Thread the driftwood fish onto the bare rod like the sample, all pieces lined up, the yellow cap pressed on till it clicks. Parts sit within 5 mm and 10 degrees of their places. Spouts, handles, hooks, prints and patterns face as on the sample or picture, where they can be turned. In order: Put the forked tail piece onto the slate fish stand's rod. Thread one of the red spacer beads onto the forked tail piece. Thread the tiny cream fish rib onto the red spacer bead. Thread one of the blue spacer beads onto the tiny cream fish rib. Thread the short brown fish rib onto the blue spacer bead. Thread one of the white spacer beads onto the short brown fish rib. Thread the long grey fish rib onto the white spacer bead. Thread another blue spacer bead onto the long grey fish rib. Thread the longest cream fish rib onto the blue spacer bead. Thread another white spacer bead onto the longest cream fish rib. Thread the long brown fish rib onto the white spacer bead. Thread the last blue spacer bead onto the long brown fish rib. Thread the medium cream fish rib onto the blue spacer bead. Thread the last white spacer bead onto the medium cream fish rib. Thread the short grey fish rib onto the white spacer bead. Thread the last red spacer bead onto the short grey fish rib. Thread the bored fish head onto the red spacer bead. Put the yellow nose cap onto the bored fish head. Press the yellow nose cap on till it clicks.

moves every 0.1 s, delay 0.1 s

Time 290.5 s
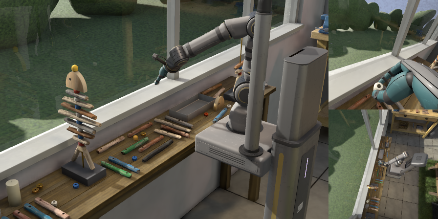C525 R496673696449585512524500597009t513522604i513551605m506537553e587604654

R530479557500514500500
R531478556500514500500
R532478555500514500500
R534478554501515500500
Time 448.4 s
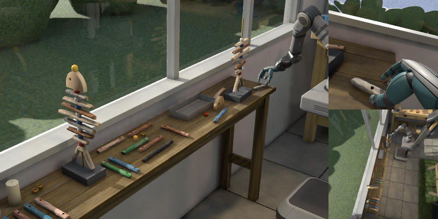C525 R641731834457585468441500580026t513513605i513565605m506537563e677628786

hold
hold
R500501500
R497507497t500505500i500495500
R494514495
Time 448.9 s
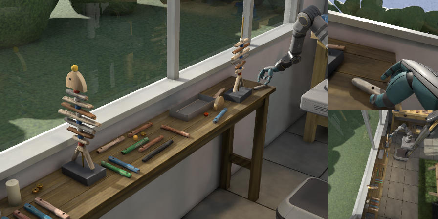C525 R640731834457585468441500580026t513513605i513565605m506537563e677628786

R492516494t500505500
R494512496t500504500i500496500
R497506498t500504500i500496500
Rt500504500i500496500
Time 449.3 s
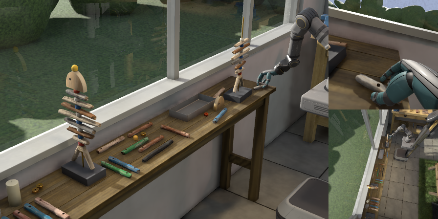C525 R638736832457585468440500580017t513518605i513560605m506537563e675631787

Rt500505500i500496500
Rt500505500i500496500
Rt500505500i500496500
Rt500503499i500498499
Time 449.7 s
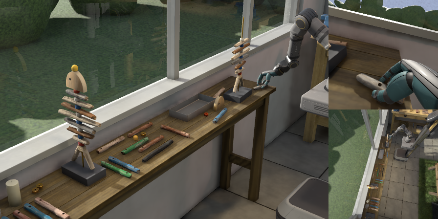C525 R638736832457585468440500580011t513523605i513556605m506537563e674631787

Rt500507498i501493498m500500498
R500498500t501511496i502489496m500500497
R500488500i502489497
R500474500t501512497i502488497m500500497
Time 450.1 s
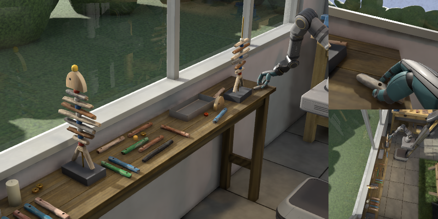C525 R638736832457585468440500580009t513524604i514554605m506537560e675630786

R499456499500499500500i501488497
R498444496500498500500m500500497
R496436493500496500500
R495434489500495500500
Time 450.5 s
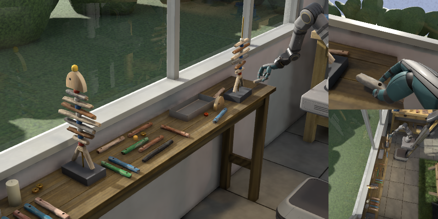C525 R637723831458585468440500580009t513524604i513554605m506537558e680622781

R493434487500494500500m500500498
R492435485500494500500
R491436484500494500500
R490436484499494500500m500500498
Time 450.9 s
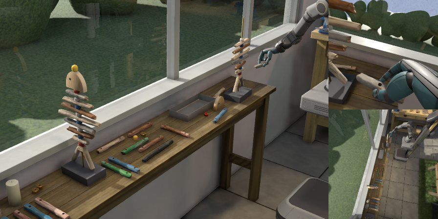C525 R635699827460585466435500576009t513524604i513554605m506537555e694610770

R489436484499494500500
R488436484499494500500
R487436484500494500500
R486437484500494500500
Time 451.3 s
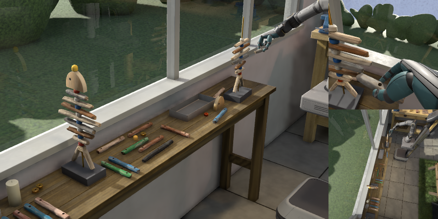C525 R631676821462585463429500571009t513524604i513554605m506537553e707605762

R485437484500494500500
R483437484499494500500
R481437484499494500500
R479439483500494500500
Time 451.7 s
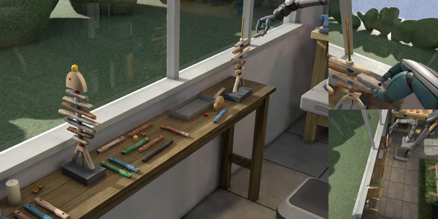C525 R626654815465585460424500565009t513524604i513554605m506537553e713604759

R473443481500494500500
R467449479500494500500
R460461478499495500500
R457474479
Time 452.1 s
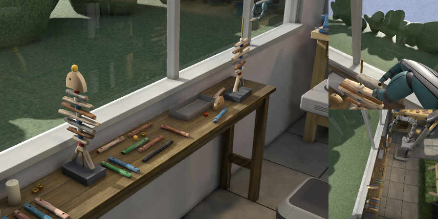C525 R615631807469585458419500559009t513524604i513554605m506537553e706605760

R461486482499498501500
R469494487
R482498493500499501500
hold
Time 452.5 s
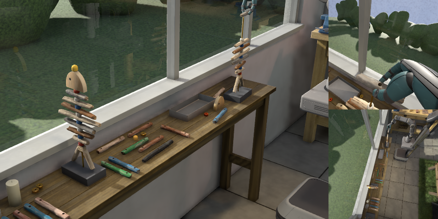C525 R603626801470585456418500557009t513524604i513554605m506537553e699606761

hold
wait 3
R501500502
hold
hold
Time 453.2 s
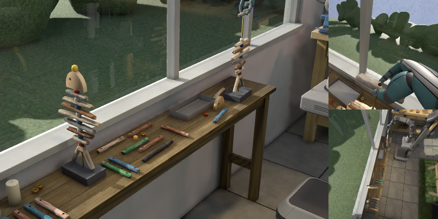C525 R601626801470585456418500557009t513524604i513554605m506537553e698607761

hold
R500502501
R499504501
R499505501
R500505500
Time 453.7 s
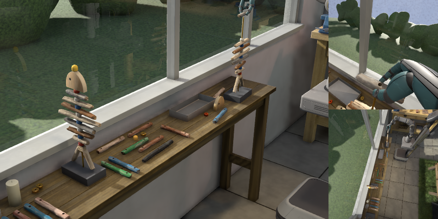C525 R601627801470585456418500557009t513524604i513554605m506537553e698607761

R501505500
R501505500
R500505501
R500505501
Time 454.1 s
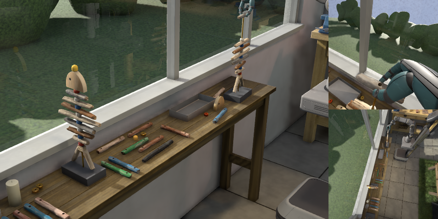C525 R601628801470585456418500557009t513524604i513554605m506537553e699606761

hold
hold
R500500501
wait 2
R500509501
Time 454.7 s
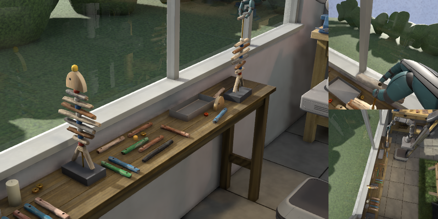C525 R601630801470585456418500557009t513524604i513554605m506537553e699606761

R500520501
R500534500
R501543500
R501545500
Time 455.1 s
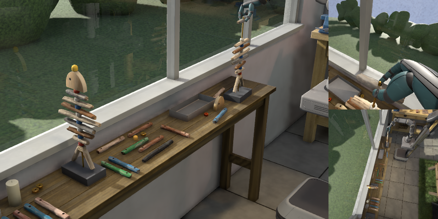C525 R601638801470585456418500557009t513524604i513554605m506537553e700606761

R501543501
R500534501
R500526501
R500514501
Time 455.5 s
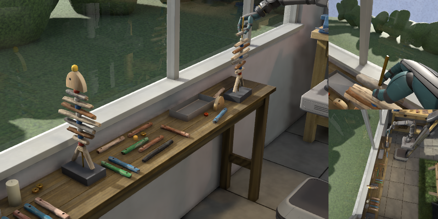C525 R601651801470585456418500557009t513524604i513554605m506537553e700606761

hold
R500501501
hold
hold
R500500501t500509498i501491498
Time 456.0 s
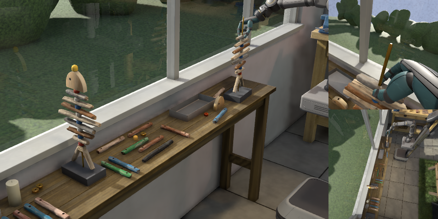C525 R601655801470585456418500557009t513524604i513554605m506537553e700606761

R501501501t500503499i500497499
R501502501t500499500i500501500
Rt500499500i500501500
Rt500498500i500502500
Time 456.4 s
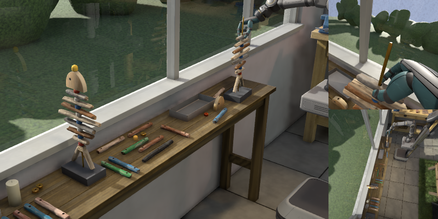C525 R601656801470585456418500557011t513523605i513556605m506537553e700606761

R500498502t500498500i500502500
R504490507t500494500i500505500m500500501
R510480513t500492500i500507500m500499505
R519468515500501500500i500506500m500499506
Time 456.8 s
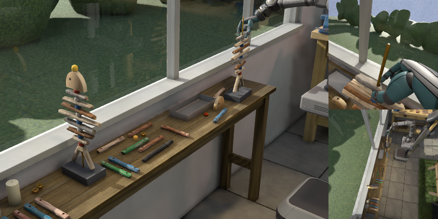C525 R602653803470585456418500557019t513518605i513561605m506537555e700606761

R525460510500503500500m500500506
R529460492500506500500m499500504
R528464473500508500500
R517477459500509500500m500500502
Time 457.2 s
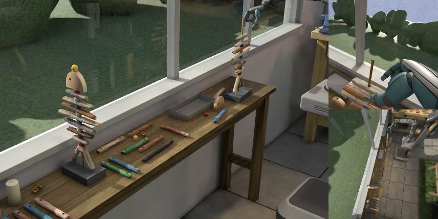C525 R612639801467585458421500562024t513514605i513564605m505536561e711604758

R503492454500509500500
R483511456500510500500
R468524459500511500500
R458533464499512500500
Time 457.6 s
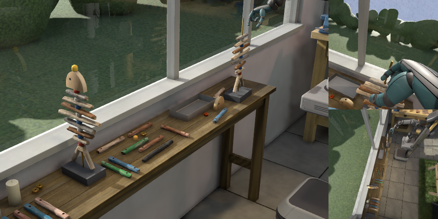C525 R608640785462585463430499571024t513514605i513564605m505536562e718604754

R454537469499512500500
R452539474499512500500
R451540477500512500500
R452541478500512501500
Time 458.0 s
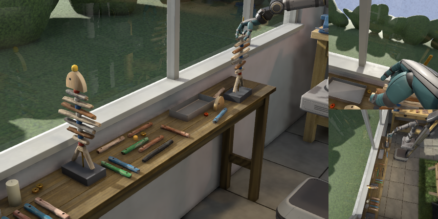C525 R591654775458585469441500581024t513514605i513564605m506536562e705605755

R454543477500512501500e450514492
R456545477500512501500
R458547477500512501500
R462549477500513501500
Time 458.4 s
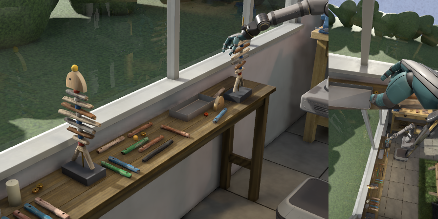C525 R575670767454585475453500588024t513514605i513564605m505536562e686611752

R467551477500513501500
R472554476500513500500
R477556475500513500500
R484559474500512500500
